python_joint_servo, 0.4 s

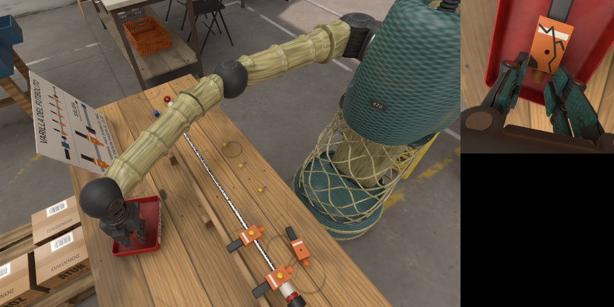R joints 91 17 87 35 90 87 138, 1058 -225 47, 5 -3 -100, -87 48 -6, 33. Torso joints 565. Base. Camera 983 157 734, -38 -48 -79, -75 66 -4
arm.servo_j([1.593, 0.289, 1.514, 0.614, 1.576, 1.522, 2.400])
arm.gripper.move(0.033)
torso.move(0.565)
base.move(0.000, 0.000, 0.000)

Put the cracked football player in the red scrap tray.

arm.servo_j([1.574, 0.293, 1.510, 0.620, 1.572, 1.497, 2.405])
arm.gripper.move(0.000)
